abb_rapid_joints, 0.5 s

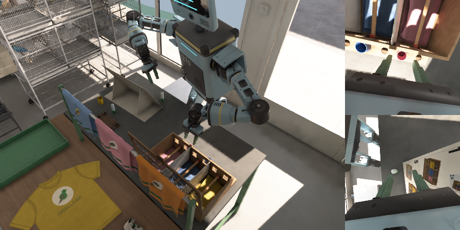R joints 114 49 -107 132 103 -59 -39, 303 -117 224, -15 36 -92, 91 42 2, 53. L joints 81 81 -90 132 65 -73 69, 332 367 124, 14 4 -99, 25 -97 0, 55. Torso joints 496. Base. Camera 880 1077 1242, -36 -60 -72, -86 51 0
T_ROB_R: MoveAbsJ [113.9,49.4,-107.3,131.7,103.2,-59.3,-38.9], vmax, fine, tool0;
T_ROB_R: g_MoveTo 52.6;
T_ROB_L: MoveAbsJ [81.1,81.3,-89.6,131.6,65.1,-73.4,69.0], vmax, fine, tool0;
T_ROB_L: g_MoveTo 55.2;
Set_torso [496.4];
Set_base [0.0,0.0,0.0];

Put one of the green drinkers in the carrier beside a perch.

T_ROB_R: MoveAbsJ [108.0,44.2,-114.3,135.2,87.9,-59.0,-36.9], vmax, fine, tool0;
T_ROB_R: g_MoveTo 49.0;
T_ROB_L: MoveAbsJ [90.1,76.7,-81.9,123.3,81.0,-83.8,44.9], vmax, fine, tool0;
T_ROB_L: g_MoveTo 58.2;
Set_base [0.0,0.1,0.0];
